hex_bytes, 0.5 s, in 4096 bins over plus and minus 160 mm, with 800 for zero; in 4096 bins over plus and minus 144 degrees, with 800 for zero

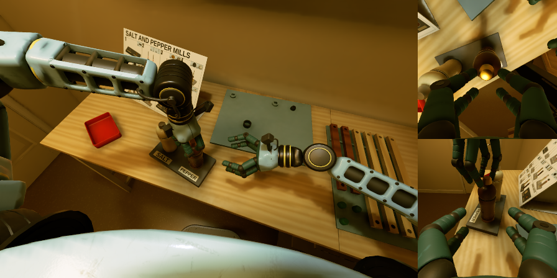R 68 450 231, -90 38 24, 26 0 97, 66, tips 19 -41 131, 19 41 131, -19 41 131, -19 -41 131. L -63 426 248, 0 100 0, 61 0 -79, 31, tips 19 24 131, 19 -24 131, -19 -23 131, -19 23 131. Base. Camera 608, 0 84 54, 100 0 0

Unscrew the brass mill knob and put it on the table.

80080080080080080068E80080080080080080080080080080080080088272B804801800B5EB70800800800800800800800800800800800800800800800
